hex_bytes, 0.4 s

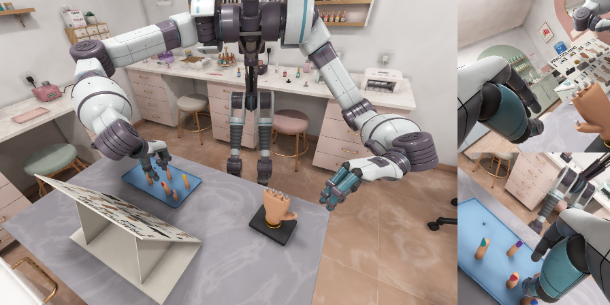R -279 519 561, 1 100 0, 31 0 95, 18, tips 21 31 154, 23 85 154, 8 54 93. L 239 452 350, -61 74 -28, 67 67 31, 11, tips 22 -42 153, 30 -73 155, 6 -73 155. Base. Camera 646, -3 62 78, 100 6 0

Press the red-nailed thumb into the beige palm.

80380181F80780D7F2D90800800800800800800800800800800800800800800800E92800800800800800800800800800800800800
